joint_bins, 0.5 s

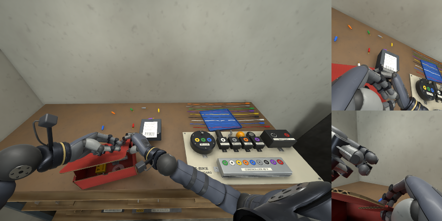R joints 8 21 -39 121 -10 -33 71, 498 19 953, 44 71 -55, 84 -10 54, 3, tips 12 39 123, 23 53 122, 5 60 124, -10 43 56, -22 42 51. L joints 39 45 -38 130 69 -64 88, 425 28 1054, -26 -84 -47, -94 10 34, 6, tips 15 -36 124, 24 -58 126, 6 -57 125, -10 -41 66, -21 -39 60. Torso joints 707. Base. Head -22 40. Camera 127 -32 1428, 71 -29 -64, -38 -93 0

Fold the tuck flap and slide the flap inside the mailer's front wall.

128 128 128 128 128 128 128 0 128 128 128 128 128 128 128 128 128 128 128 128 128 128 128 97 140 128 145 101 155 117 17 128 128 128 128 128 128 128 128 128 128 128 128 128 128 128 128 128 128 128 128 128
